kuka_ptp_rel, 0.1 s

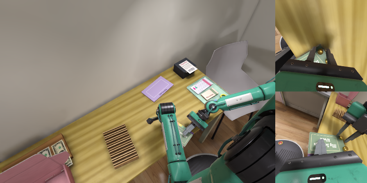R joints 12 27 -66 91 -98 29 -102, 338 66 37, 1 87 -50, 87 24 43, 0. L joints 4 13 -31 97 13 -93 -88, 438 137 30, 1 -1 -100, 88 -48 1, 36. Torso joints 844. Base. Camera 134 478 983, 52 -31 -80, -59 -81 -6

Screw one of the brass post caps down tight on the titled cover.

L: PTP_REL {A1 -1.28, A2 -2.52, A3 2.97, A4 0.13, A5 -2.81, A6 -0.40, A7 8.96}
